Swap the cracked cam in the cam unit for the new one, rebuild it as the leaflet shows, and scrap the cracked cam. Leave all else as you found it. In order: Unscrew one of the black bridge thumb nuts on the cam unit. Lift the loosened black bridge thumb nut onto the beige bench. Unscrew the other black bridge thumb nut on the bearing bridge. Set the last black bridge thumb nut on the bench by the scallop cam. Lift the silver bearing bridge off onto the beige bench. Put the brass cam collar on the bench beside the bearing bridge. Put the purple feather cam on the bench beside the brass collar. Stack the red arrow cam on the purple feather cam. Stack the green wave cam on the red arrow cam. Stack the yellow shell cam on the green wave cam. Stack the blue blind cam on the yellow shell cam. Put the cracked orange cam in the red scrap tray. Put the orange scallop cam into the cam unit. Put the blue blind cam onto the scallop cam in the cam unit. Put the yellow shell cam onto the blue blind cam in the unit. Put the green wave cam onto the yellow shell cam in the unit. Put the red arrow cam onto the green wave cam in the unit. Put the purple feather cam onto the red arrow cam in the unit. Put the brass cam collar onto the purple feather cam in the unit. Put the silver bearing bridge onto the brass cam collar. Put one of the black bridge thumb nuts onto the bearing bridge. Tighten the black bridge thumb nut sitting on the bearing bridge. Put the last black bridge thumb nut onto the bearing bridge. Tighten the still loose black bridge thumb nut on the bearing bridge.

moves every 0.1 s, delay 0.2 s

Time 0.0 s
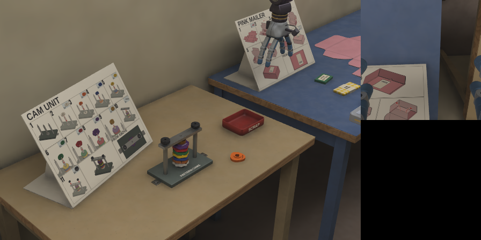C530 R597702727500600500429500429126t518426647i518574647m482574647r482426647e637569677

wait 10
B500504500
B500515500
B500530500
B499545501
B499555501
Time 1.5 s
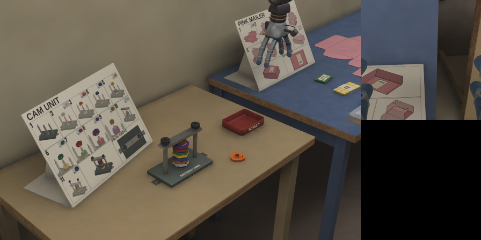C530 R591702722500600500429500429126t518426647i518574647m482574647r482426647e633569673

B500561501
B500562500
B499559500
B499551500
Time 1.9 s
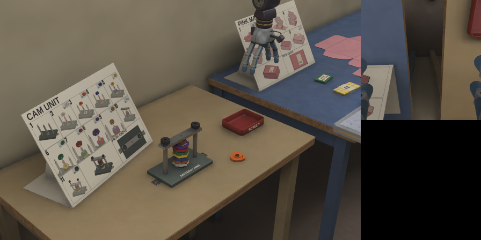C530 R575702706500600500430500429126t518426647i518574647m482574647r482426647e616569656

B500539500
B500524500
B500510500
hold
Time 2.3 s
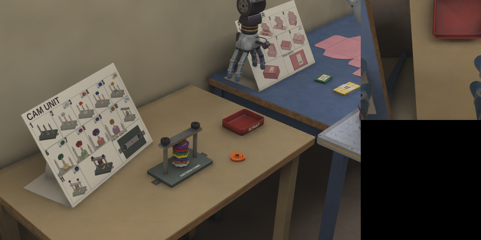C530 R563702694500600500430500429126t518426647i518574647m482574647r482426647e604569643

hold
hold
hold
hold
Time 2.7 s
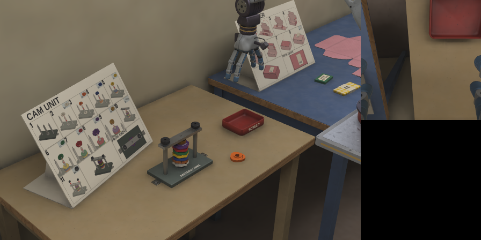C530 R563702693500600500430500429126t518426647i518574647m482574647r482426647e604569643

hold
R500499500e500500499
hold
Re501501498
R501499499e502501498
Re502502497
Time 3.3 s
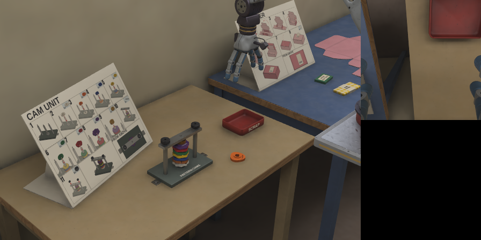C530 R563701693500600501430500429126t518426647i518574647m482574647r482426647e604569643

Re502502496
Re502504496
Re503505495
Re504506494
